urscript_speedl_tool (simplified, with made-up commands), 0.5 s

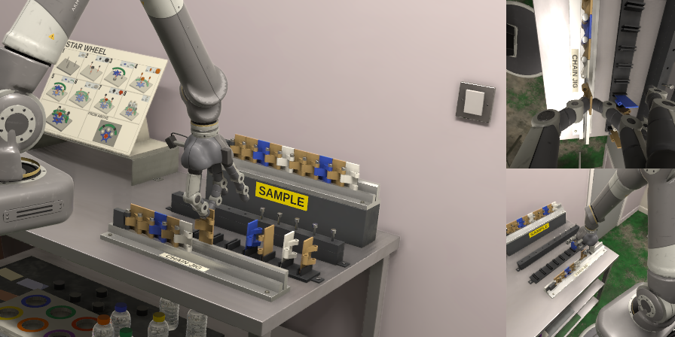R -52 630 1751, 8 99 12, 56 -15 81, 0, tips 0 -12 175, 30 100 175, 0 9 177, -30 99 175. Base. Camera 775, 2 29 96, 100 -8 0

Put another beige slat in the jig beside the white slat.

speedl(in_tool([0.000, -0.006, 0.043, 0.01, 0.01, 0.00]), a=5)
rq_move(255)
set_thumb([0.000, 0.000, 0.000])
set_index([0.000, 0.000, 0.000])
set_middle([0.000, 0.000, 0.000])
set_ring([0.000, 0.000, 0.000])
set_base([0.000, 0.000, 0.000])
